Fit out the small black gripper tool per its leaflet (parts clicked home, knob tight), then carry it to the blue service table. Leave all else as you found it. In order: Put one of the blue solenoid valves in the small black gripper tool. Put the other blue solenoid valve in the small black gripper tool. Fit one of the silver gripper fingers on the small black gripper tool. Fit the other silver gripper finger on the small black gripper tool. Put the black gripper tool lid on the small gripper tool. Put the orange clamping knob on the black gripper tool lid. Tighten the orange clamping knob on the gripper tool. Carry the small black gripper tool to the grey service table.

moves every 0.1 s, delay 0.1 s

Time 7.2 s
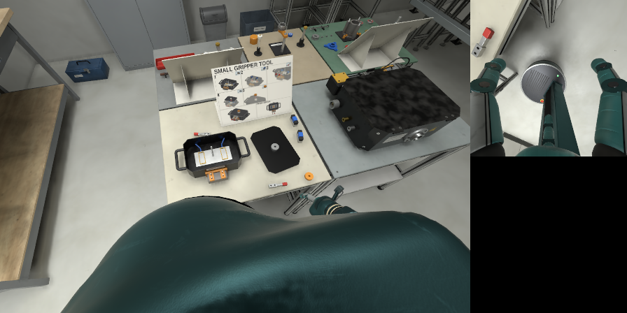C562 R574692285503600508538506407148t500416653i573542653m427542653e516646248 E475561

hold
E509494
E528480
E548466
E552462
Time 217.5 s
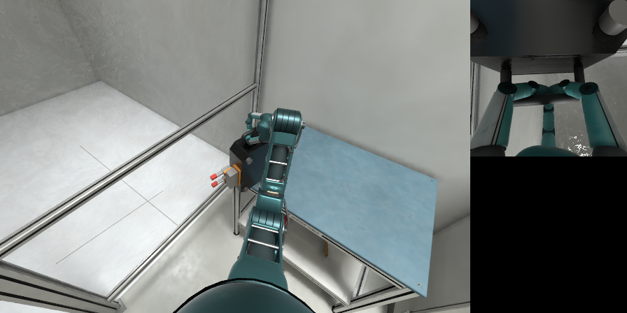C548 R513614386444554563418456464000t500494636i506504636m495503636e519625301 E507546

B573497461
B571498462
B569498463
B565498464
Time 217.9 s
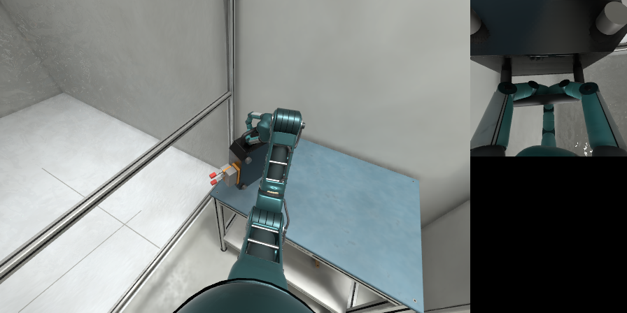C548 R513615386444554563418456464000t500494636i506504636m495503636e519625300 E507546

B561498466
B556498469
B551498473
B544499477
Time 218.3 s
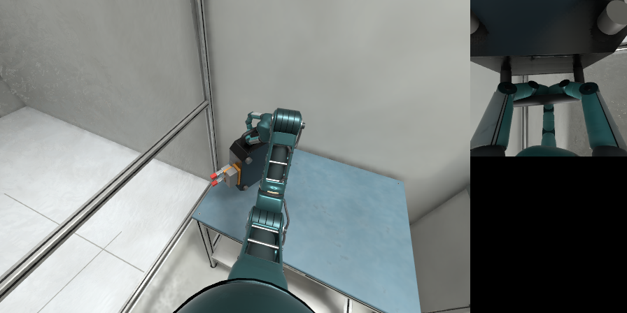C548 R513615386444554563418456464000t500494636i506504636m495503636e519625300 E507546

R500487493 B537499481
B529499484
R499486492 B522499488
B514500494
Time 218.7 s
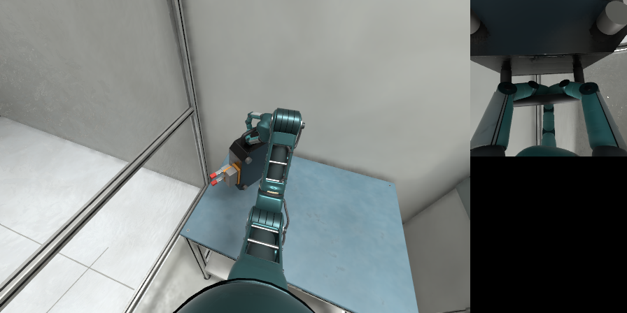C548 R512615386444554563418456464000t500494636i506504636m495503636e518625299 E507546

R500487492
hold
hold
hold
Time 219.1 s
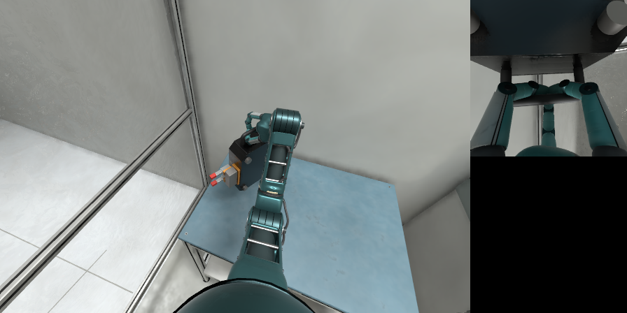C548 R512614386444554563418456463000t500494636i506504636m495503636e519625301 E507546

hold
hold
hold
hold
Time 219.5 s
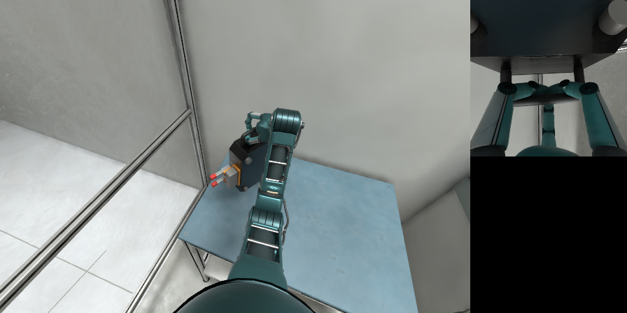C548 R512615386444554563418456464000t500494636i506504636m495503636e518625300 E507546

hold
hold
hold
R502497494498500499500
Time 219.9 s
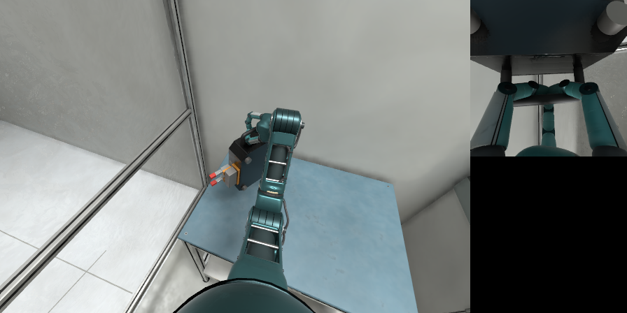C548 R512614386444554563418456464000t500494636i506504636m495503636e519625301 E507546

R503503493
R503509492
R503508493
R504509492
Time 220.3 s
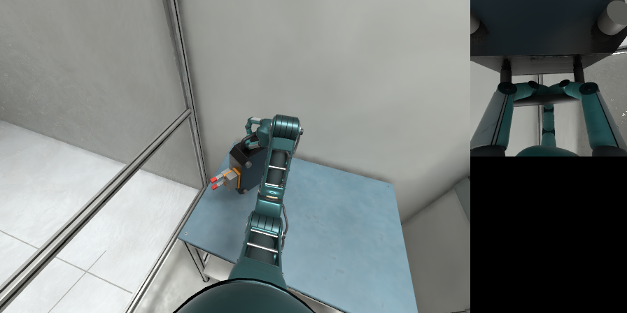C548 R513622385443554562418456464000t500494636i506504636m495503636e518629297 E507546

R505509490
R510510484
R516509478
R521508472
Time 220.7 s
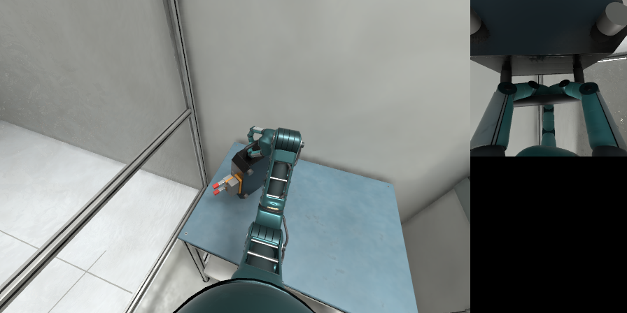C548 R517628381444554563418456464000t500494636i506503636m495503636e519634292 E507546

R522510471
R520515474
R519515476
R519516475
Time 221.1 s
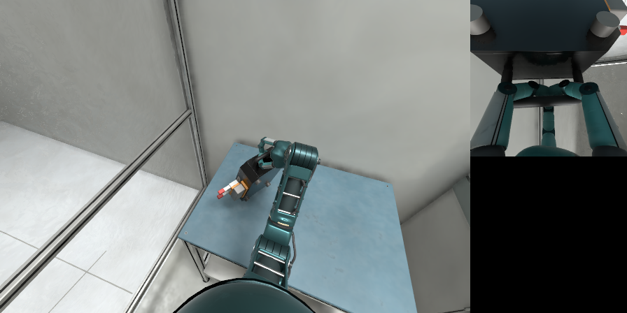C547 R527633370444554563417457464000t500494636i506503636m495503636e522638285 E507546

R519515474
R519516474
R518517475
R518518476
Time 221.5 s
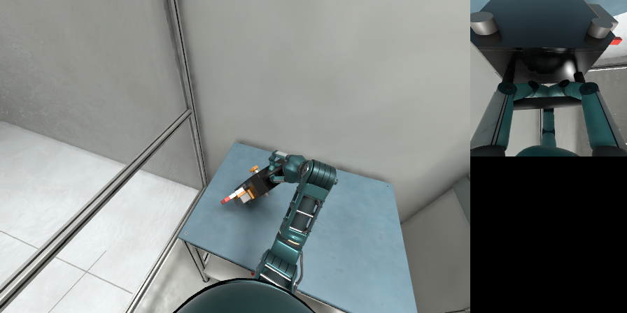C547 R535639361444554563418456464000t500494636i506503636m495503636e525643277 E507546

R518519476
R517520477
R517520477
R516520478
